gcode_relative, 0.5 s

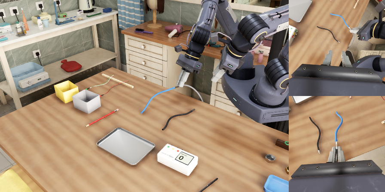R 492 133 96, 41 16 -90, 38 -92 0, 6. L 413 323 222, 27 -40 -88, -44 -86 25, 30. Camera 781 1156 668, -10 -85 -51, -99 14 -3

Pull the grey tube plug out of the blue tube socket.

T1 G91 G1 X-5.9 Y-10.7 Z61.9 A-1.0 B-1.2 C25.8 S0.0
T2 G91 G1 X14.7 Y-61.8 Z-2.1 A6.6 B-6.7 C-17.8 S30.2
